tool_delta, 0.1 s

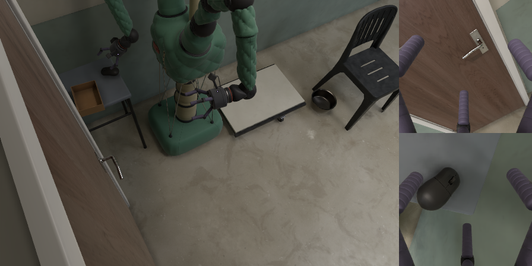R -453 1367 1186, -67 74 -6, -74 -67 -4, 102. L 18 995 647, -95 7 -30, -30 8 95, 102. Camera 2230, 5 88 47, 100 -6 0

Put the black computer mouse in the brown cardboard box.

R488482515499496502500 L500500500500500500500
